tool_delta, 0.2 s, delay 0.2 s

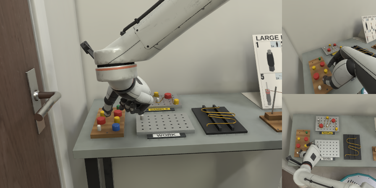R -91 297 707, -44 80 41, 68 -1 74, 22, tips 21 36 176, 21 97 178, 9 62 104, -14 57 91, -30 55 83. Camera 1196, -1 33 94, 100 3 0

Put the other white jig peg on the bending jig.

R505448526503499498501t500500500i500500500m500501501r500500502l501500502
